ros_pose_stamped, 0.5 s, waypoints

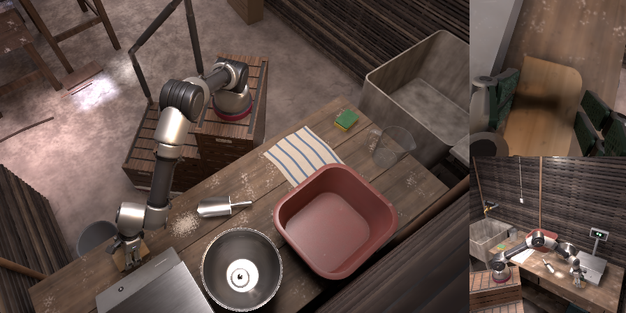R 13 -801 40, -27 -27 -92, -70 72 -1, 80. Camera 506 -1032 1233, -13 49 -86, 98 18 -5
pose: {position: {x: 0.0131, y: -0.8011, z: 0.0401}, orientation: {x: 0.370, y: -0.908, z: 0.077, w: 0.181}}
gripper: {position: 0.0797}

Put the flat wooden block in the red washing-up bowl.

pose: {position: {x: 0.0617, y: -0.7633, z: 0.1290}, orientation: {x: 0.364, y: -0.888, z: 0.088, w: 0.268}}
gripper: {position: 0.0705}
